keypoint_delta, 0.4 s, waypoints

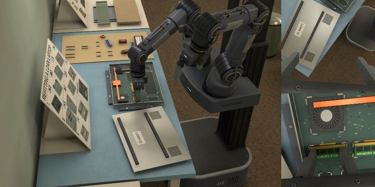R -5 1098 1436, -1 100 0, -13 0 99, 43. L 185 793 1189, -18 96 22, 78 1 63, 110. Base. Camera 1907, 1 60 80, 100 -1 0

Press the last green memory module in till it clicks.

R485476545498500511504500488 L497501498501499501501500501 B500500500
